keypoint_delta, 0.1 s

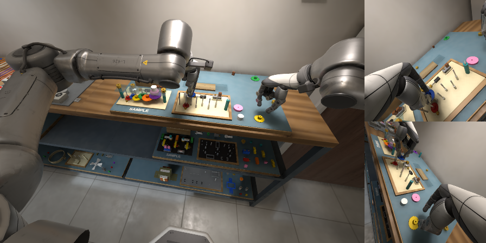R 292 355 401, 0 100 0, -43 0 90, 12, tips 15 31 134, 17 70 135, 7 47 80, -11 43 71. L 35 338 471, 0 100 0, -33 0 -94, 0, tips 17 -39 134, 18 -61 135, 7 -49 68, -12 -47 60. Base. Camera 1296, 0 74 68, 100 0 0

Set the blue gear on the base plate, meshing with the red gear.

R509502496504500496500500504t501500500i500501499m500500500r500501501 L500500500t501489497i502512496m500501500r500501500 B500500500
